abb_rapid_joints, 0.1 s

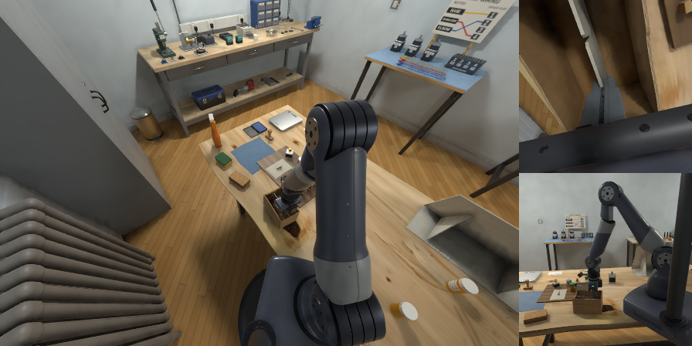R joints -26 48 109 1 23 -19, 377 158 68, -1 0 -100, 70 -71 -1, 2. Torso joints 572. Base. Camera 13 175 810, 58 17 -79, 28 -96 0
MoveAbsJ [-26.2,48.0,109.0,0.8,23.1,-18.9], vmax, fine, tool0;
g_MoveTo 2.1;
Set_torso [572.3];
Set_base [0.0,0.0,0.0];

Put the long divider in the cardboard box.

MoveAbsJ [-26.3,50.3,108.7,0.9,21.0,-18.8], vmax, fine, tool0;
g_MoveTo 0.4;
Set_base [0.1,-0.1,0.0];
